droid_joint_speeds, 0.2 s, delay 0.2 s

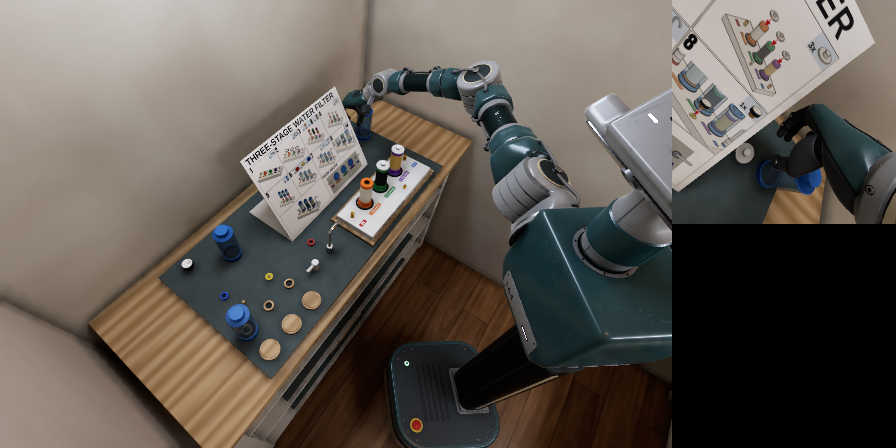R joints 109 96 -139 52 118 -27 -27, 322 -804 125, -5 -14 -99, 87 -49 2, 28, tips 15 25 125, 23 68 125, 6 69 125, -10 41 66, -21 39 60. Torso joints 768. Base. Camera 429 215 954, -2 -57 -82, -100 5 0

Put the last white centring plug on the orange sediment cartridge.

[0.00, 0.00, 0.00, 0.00, 0.01, 0.00, 0.00, 0.71, 0.000, 0.000, 0.000, 0.000, 0.000, 0.000, 0.000, 0.000, 0.000, 0.000, 0.000, 0.000, 0.000, 0.000, 0.000, 0.000, 0.000, 0.000, 0.00]
